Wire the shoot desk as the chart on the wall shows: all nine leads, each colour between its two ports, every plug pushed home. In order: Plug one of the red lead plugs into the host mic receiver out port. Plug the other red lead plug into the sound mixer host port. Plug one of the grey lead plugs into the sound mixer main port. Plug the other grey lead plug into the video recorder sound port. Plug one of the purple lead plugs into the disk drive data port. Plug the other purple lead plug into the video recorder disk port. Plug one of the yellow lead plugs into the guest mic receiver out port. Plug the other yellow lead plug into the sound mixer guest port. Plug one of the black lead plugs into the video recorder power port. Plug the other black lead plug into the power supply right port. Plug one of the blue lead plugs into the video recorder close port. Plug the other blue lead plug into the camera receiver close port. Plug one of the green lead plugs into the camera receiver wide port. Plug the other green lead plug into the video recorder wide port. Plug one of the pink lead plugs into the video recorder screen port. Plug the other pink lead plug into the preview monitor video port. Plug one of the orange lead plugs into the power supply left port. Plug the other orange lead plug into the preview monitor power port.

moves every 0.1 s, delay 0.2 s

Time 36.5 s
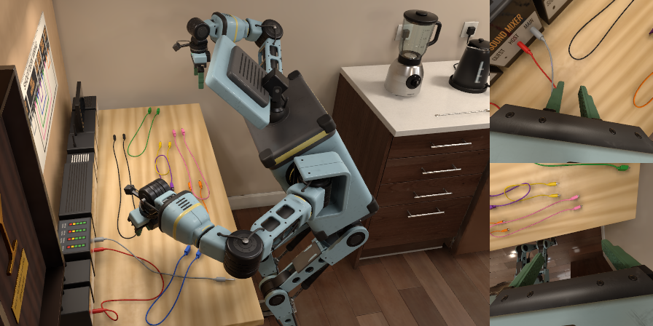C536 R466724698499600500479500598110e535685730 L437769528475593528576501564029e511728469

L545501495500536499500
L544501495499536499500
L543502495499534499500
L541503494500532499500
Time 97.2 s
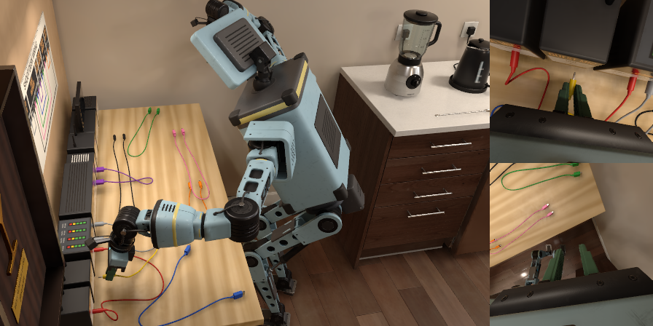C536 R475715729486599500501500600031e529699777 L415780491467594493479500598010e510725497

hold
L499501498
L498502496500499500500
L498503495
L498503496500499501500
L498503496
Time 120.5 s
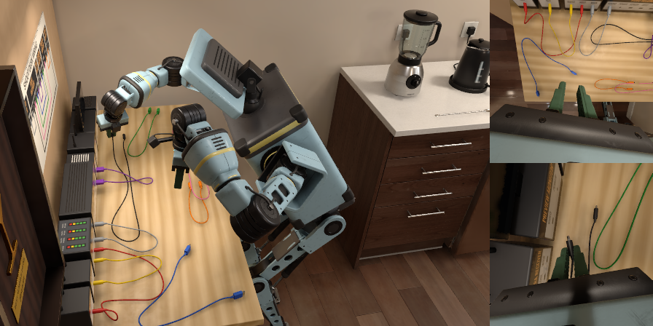C536 R381771661475590536582500557011e441718704 L465715521484599499498501600023e517701474

R510499433500477500500e489498466
R510499433500477500500e490497463
R510499434500477500500e492497462
R510498433499477499500e494499462
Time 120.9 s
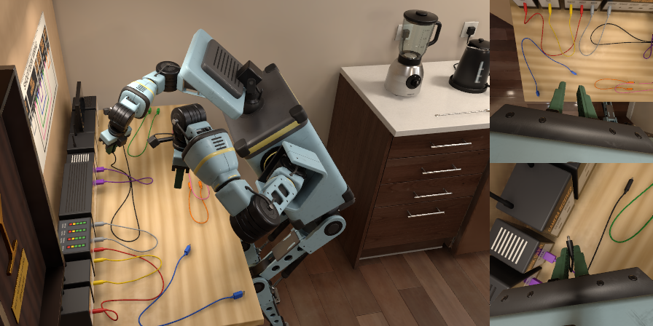C536 R386771632465590525558500582011e436717691 L465715521484599499498501600023e517701474

R511499433499476499500e495501459
R511499434499477500500e497501458
R511499433499477500500e500499457
R512498434500477500500
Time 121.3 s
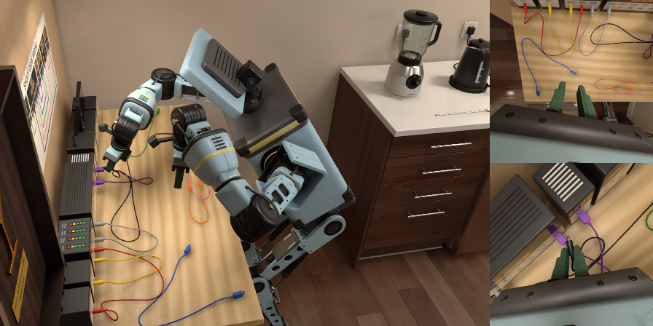C536 R391770603459591511526500597011e434716674 L465715521484599499498501600023e517701474

R511498438500478500500
R510505447499482500500
R507510457499486500500
R505515469499490500500
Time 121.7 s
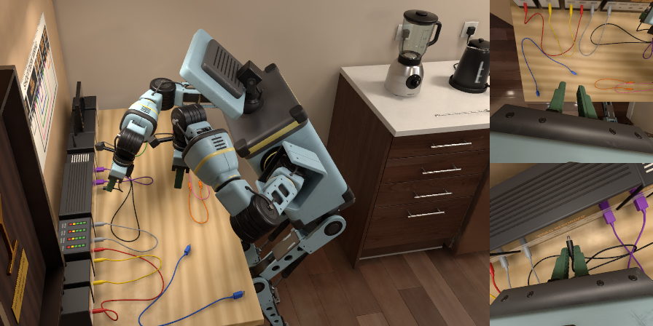C536 R397769576458591498493499600011e436717655 L465715521484599499498501600023e517701474

R504518478500493500500e504509483
R503519485500496500500e504508489
R502518490500497500500e502509491
R501512495e501506495
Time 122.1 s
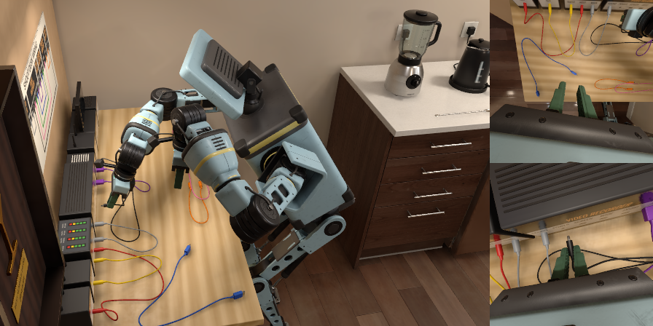C536 R400777563459591492479500598011e439722643 L465715521484599499498501600023e517701474

hold
hold
hold
R500500500
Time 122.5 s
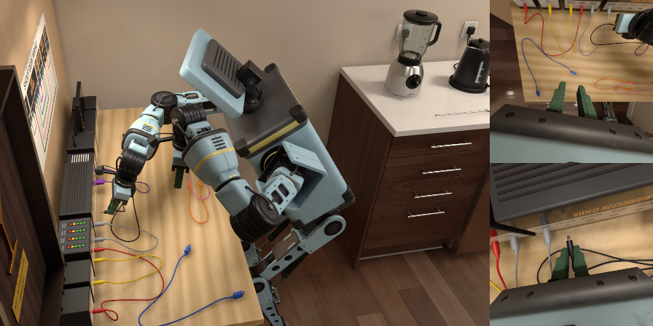C536 R400780561459591491478500597011e439723641 L465715521484599499498501600023e517701474

hold
R499501500
R497503500499500501500
R496504500
R496504500500501501500
R496503500
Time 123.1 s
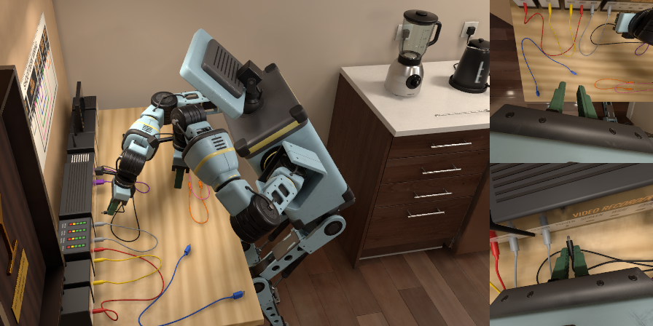C536 R399781561458590490478500597011e439724642 L465715521484599499498501600023e517701474

R495502499
R495500499
R495500499
R495500499
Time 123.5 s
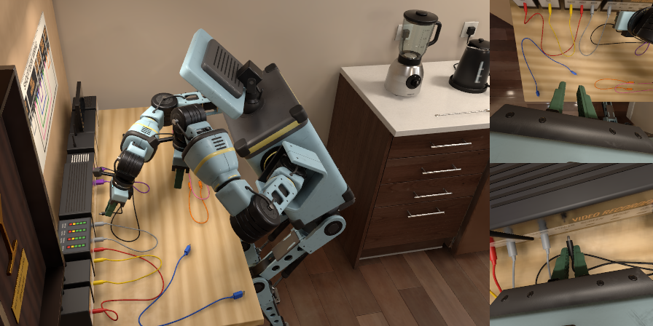C536 R397782561458590491479500598011e439725641 L465715521484599499498501600023e517701474

R495501499
R495501499
R494501499
R494501499
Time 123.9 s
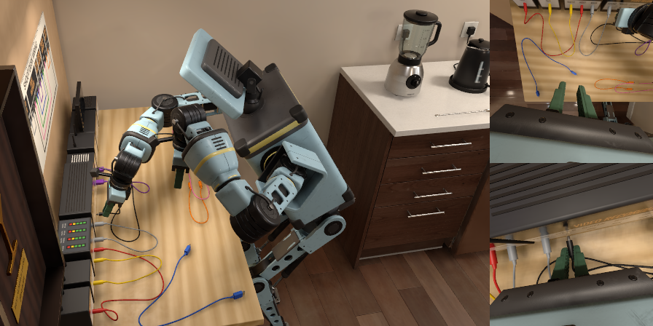C536 R395782561458590491479500598011e439725640 L465715521484599499498501600023e517701474

R494500499
R494500499
R492500499
R491500498
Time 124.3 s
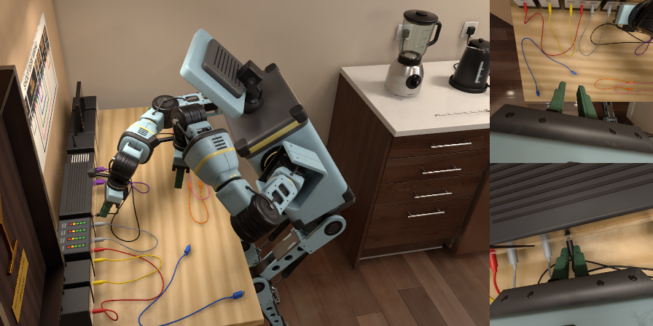C536 R394783560458590491479500598011e440726638 L465715522484599499498501600023e517701474

R490500498
R489500498
R489500498
R487500498
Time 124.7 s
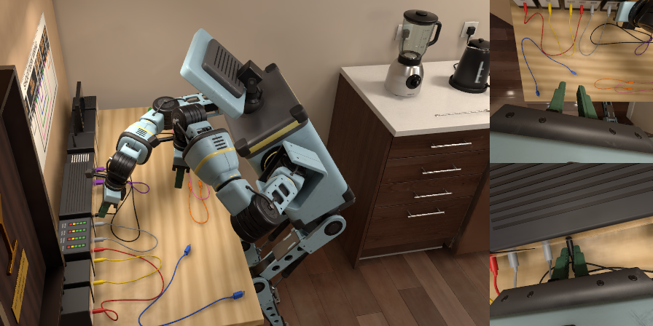C536 R392783560459591492479500598011e441727637 L465715522484599499498501600023e517701474

hold
hold
hold
R489500498498499506500
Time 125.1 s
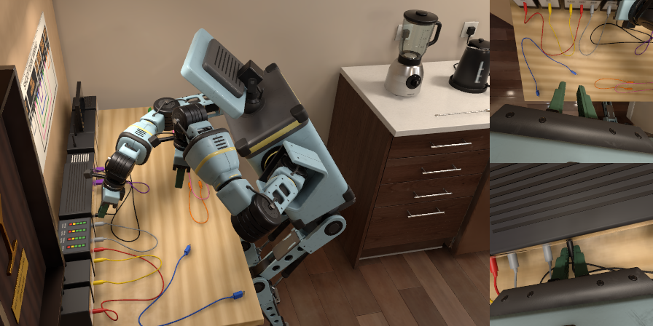C536 R392783560460591492479499598011e441727636 L465715522484599499498501600023e517701474

R488501498497499510500
R488502498497500513500
R487503498496500514500e496498507
R488504498497500512500
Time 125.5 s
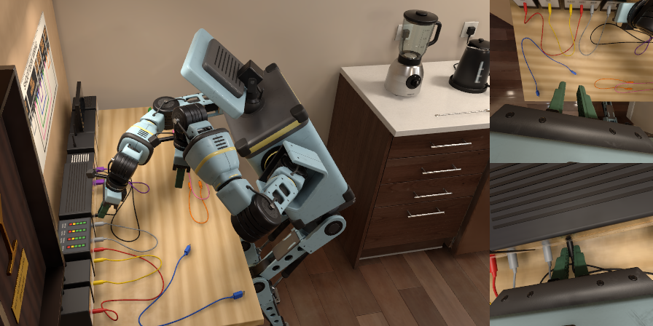C536 R392783560454588490478499598011e441727637 L465715522484599499498501600023e517701474

R488503498498499508500
hold
hold
R494501500
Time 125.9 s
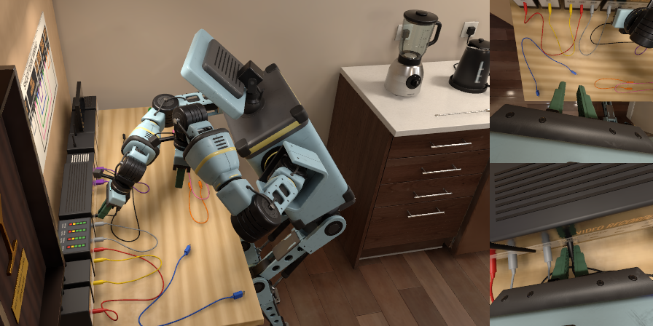C536 R392783560445583488479500598011e439726640 L465715522484599499498501600023e517701474

R499500501
R500499500
R500499500
hold
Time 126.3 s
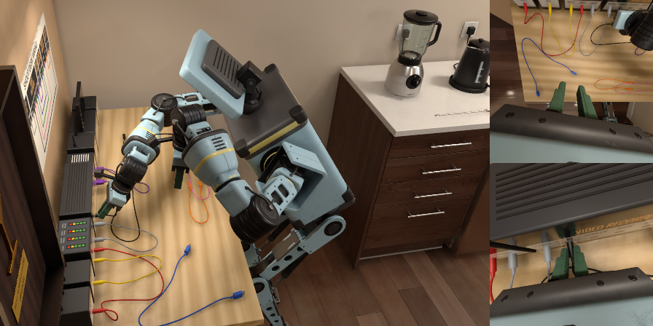C536 R392783560444582487478500598011e439726641 L465715521484599499498501600023e517701474

hold
R500499500500500501515
R500499500500500500512
hold
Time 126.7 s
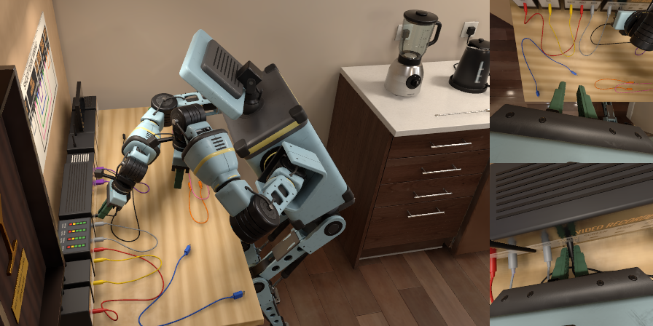C536 R392783560444582487478500598011e439726641 L465715521484599499498501600023e517701474

hold
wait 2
R500498501
R500488504500502500500
R500476509500503500500
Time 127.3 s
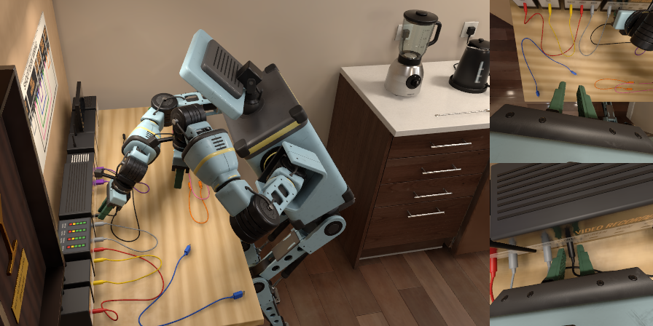C536 R392783560444582487478500598023e439725641 L465715521484599499498501600023e517701474

R499469520500506500500
R498469532500510499503e496477523
R498480544500514498500
R498492553500518498500
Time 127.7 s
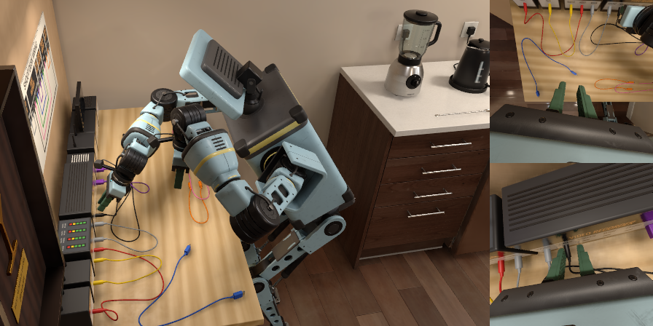C536 R391773566443582491485500599023e437718648 L465715521484599499498501600023e517701474

R498501562501520497500e494496537
R497499567500522497500e497493543
R498500570500523497500
R498498570500523498500
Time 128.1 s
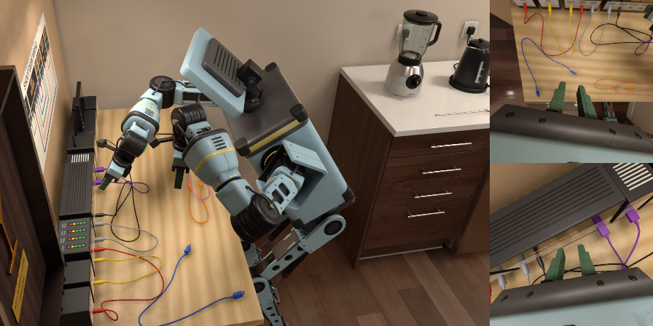C536 R390769590446584506512500599026e434715664 L465716521485599499498501600023e517702474

R499503570500523497500e503500544
R499501569499523497500e506498544
R499500569499523498500e508500543
R499500569499523498500e510502542
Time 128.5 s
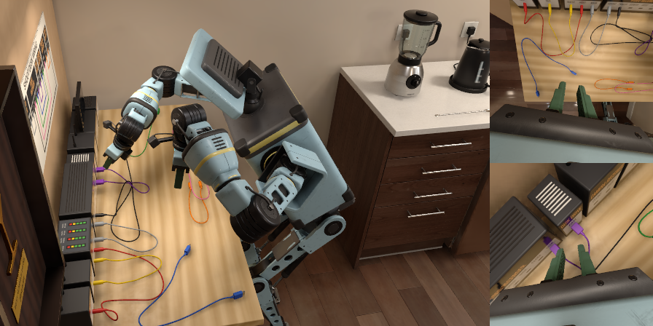C536 R388769616452585521540501592026e435715679 L465715521484599499498501600023e517701474

R499500568499523498500e512503540
R500500568499523498500e514503539
R500500568498523498500e515503537
R500501567498522498500e516503534
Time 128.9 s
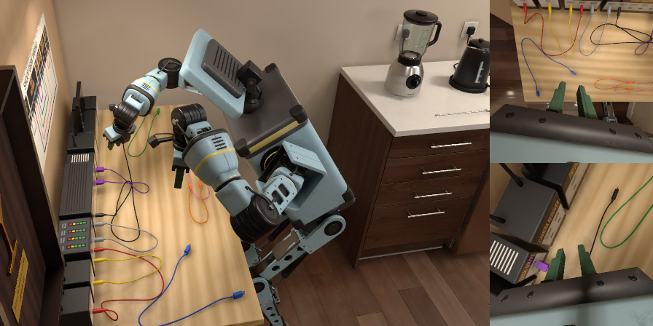C536 R387769646464587533569501573026e438716698 L465715521484599499498501600023e517701474

R500502562498520499500e516504529
R499505556499519499500e515504525
R500512544499515499500e511506517
R500519533499510500500
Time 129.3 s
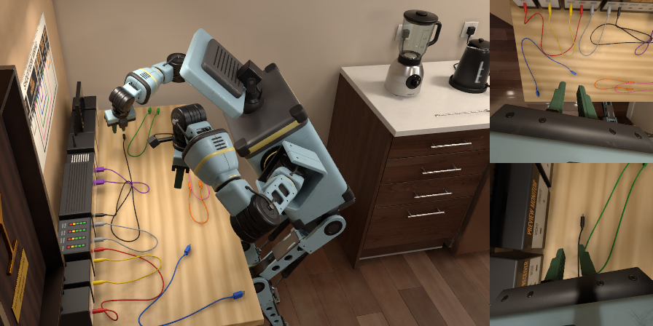C536 R386770675479589540589500546026e445717713 L465715521484599499498501600023e517701474

R500523523500506500500
R499522515500504500500
R500514507
hold
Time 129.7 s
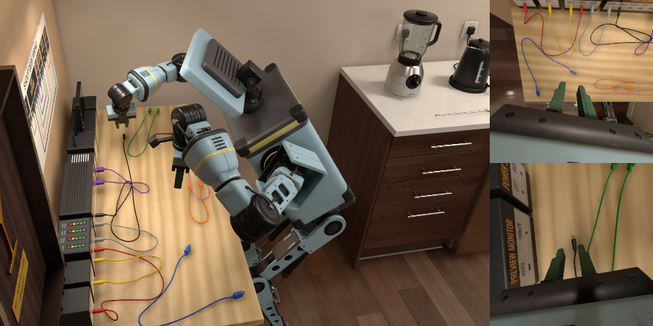C536 R385777691486590542595500531026e449721720 L465715522484599499498501600023e517701474

hold
hold
R500509500500502500500
R500519499500505500500
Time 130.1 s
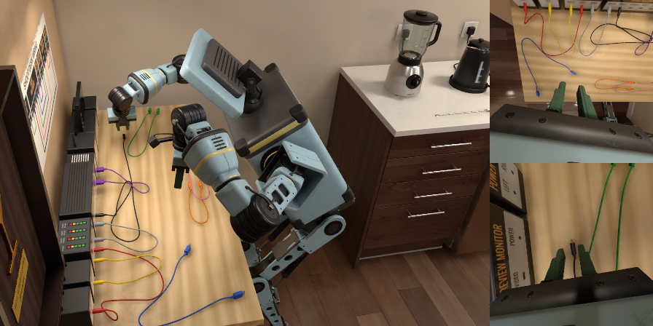C536 R385780692487590542596500529026e449722720 L465715521484599499498501600023e517701474

R500520499
R500516500500502500500
R500514500
R500513500
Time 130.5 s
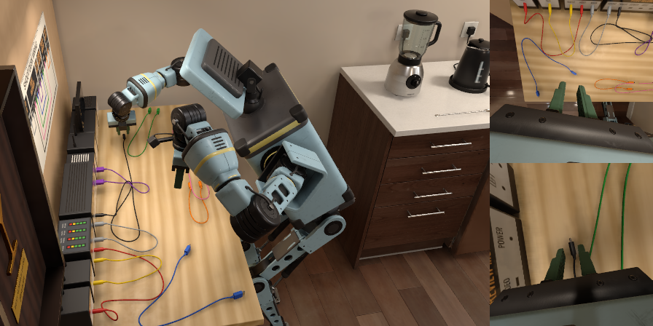C536 R385787692489590543597500525026e448725719 L465715521484599499498501600023e517701474

R500508500
Re500497500
hold
R500500500500500500474
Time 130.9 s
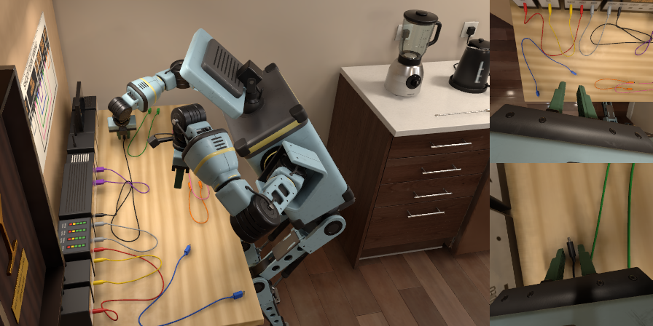C536 R385791692490590543597500524026e448727719 L465715521484599499498501600023e517701474

R500500500
hold
hold
hold
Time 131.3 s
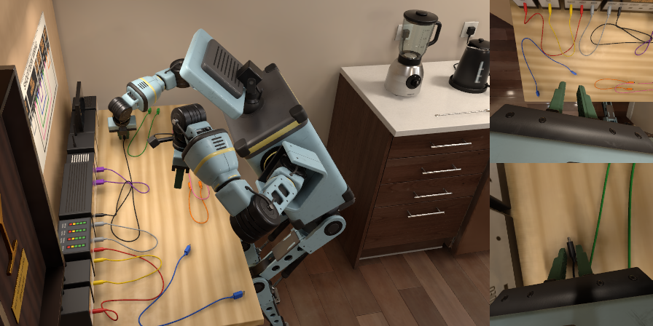C536 R385791692489590543597500524012e448726718 L465715521484599499498501600023e517701474

hold
R499487502500497500500
R497472505500493500500
R494460509500489500500
R492457513500485500500
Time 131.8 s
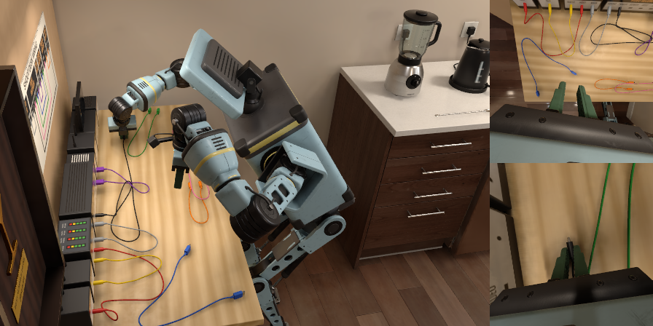C536 R385790693489590542597500526011e448725719 L465715521484599499498501600023e517701474

R488466518500479500500e514485516
R485480524500473499500
R482490530499468499500
R480495533499465500500
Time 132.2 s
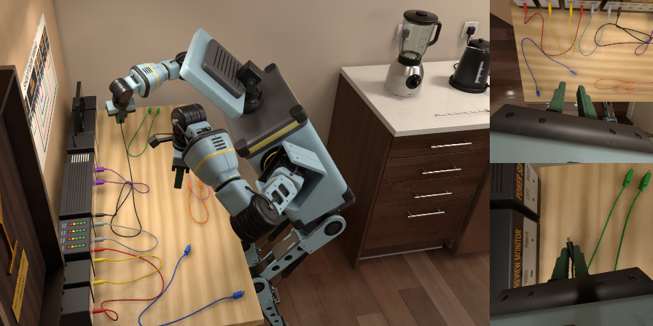C536 R381772699477590537586500551011e455719727 L465715521484599499498501600023e517701474

R480498533499464500500
R480498533500463500500
R480497532500464500500
R482498530500466500500e506501505
